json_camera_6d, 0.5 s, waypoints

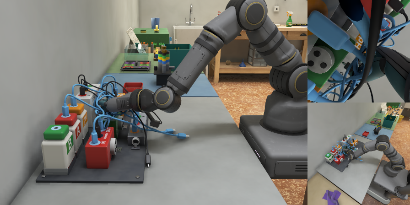R -144 3 910, -47 -10 87, -88 15 -46, 7, tips 13 28 104, 18 49 105, 4 46 105. Base. Camera 415, 0 -94 -33
{"arm": {"position": [-0.144, 0.003, 0.910], "rotation": [0.086, 0.983, 0.162, -0.876, 0.152, -0.458], "gripper": 0.007, "thumb": [0.013, 0.028, 0.104], "index": [0.018, 0.049, 0.105], "middle": [0.004, 0.046, 0.105]}, "base": [0.000, 0.000, 0.000]}

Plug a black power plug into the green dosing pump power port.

{"arm": {"position": [-0.143, 0.008, 0.912], "rotation": [0.083, 0.982, 0.167, -0.875, 0.152, -0.459], "gripper": 0.000, "thumb": [0.015, 0.043, 0.099], "index": [0.017, 0.040, 0.101], "middle": [0.003, 0.040, 0.102]}, "base": [0.000, 0.000, 0.000]}
